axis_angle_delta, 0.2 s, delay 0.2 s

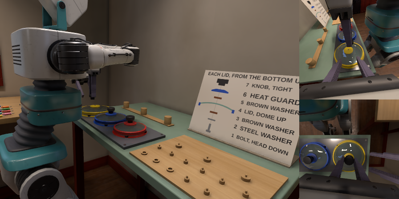R 304 155 112, 0 0 -100, 21 98 0, 38. L 323 253 95, -5 -76 -64, -100 6 0, 60. Base. Camera -190 -850 308, 67 71 -19, 73 -68 4

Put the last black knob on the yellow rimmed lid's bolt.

right position: 1.4 -0.3 -3.2; rotation: 0.50 0.78 -0.37 0.1; gripper: 2.8
left position: 0.0 0.0 0.0
base: 0.0 0.0 0.0
